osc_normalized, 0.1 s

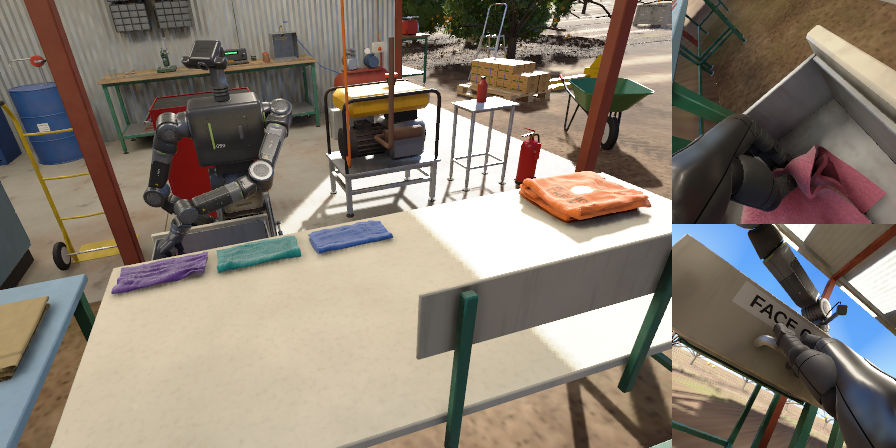R 210 -120 639, 92 3 -39, 39 -8 92, 0, tips 64 96 80, 23 82 105, 5 84 111, -13 83 106, -24 37 55. L 371 -278 697, 0 10 -99, 1 99 10, 0, tips 14 -36 123, 22 -49 125, 4 -50 127, -13 -48 122, -28 -49 109. Base. Camera 1762 17 1516, -85 20 -48, 26 96 -6

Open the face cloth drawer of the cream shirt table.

[0.000, 0.000, 0.000, 0.000, 0.000, 0.000, 1.00, 0.000, 0.000, 0.000, 0.000, 0.000, 0.000, 0.000, 0.000, 0.000, 0.000, 0.000, 0.000, 0.000, 0.000, 0.000, 0.000, -0.001, 0.003, -0.007, 0.000, 0.000, 0.96, -0.013, 0.150, 0.044, 0.005, -0.125, 0.025, 0.002, -0.082, 0.019, 0.000, -0.058, 0.000, 0.005, -0.070, 0.000, 0.000, 0.000, 0.000]
